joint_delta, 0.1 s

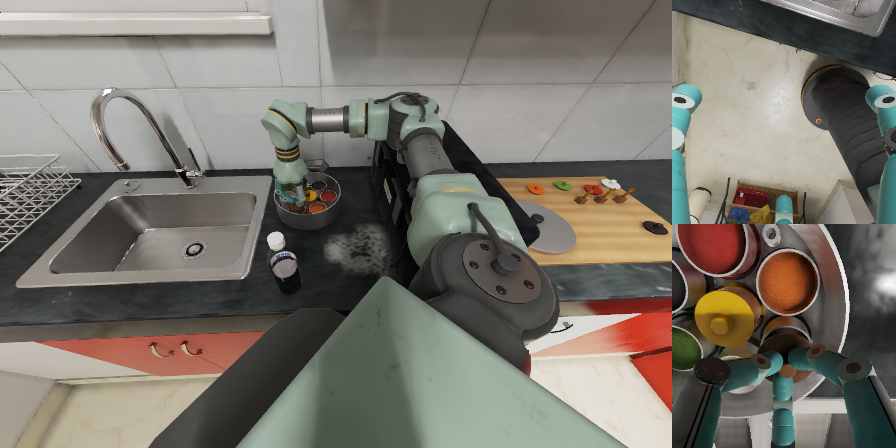R joints 92 56 -96 94 -122 104 81, 511 -358 84, 0 0 -100, -25 97 0, 9, tips 0 -10 144, 12 6 145, -12 6 145. L joints 136 22 -113 62 -102 135 -104, 521 191 435, 0 0 -100, 0 -100 0, 142, tips 0 82 147, 71 -41 147, -71 -41 147. Torso joints 353. Base. Head -48 48. Camera 79 -60 546, 45 -50 -75, -74 -67 0

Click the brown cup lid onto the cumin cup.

R474499503497496475511491t500511494i474491483m526492484 B500500500
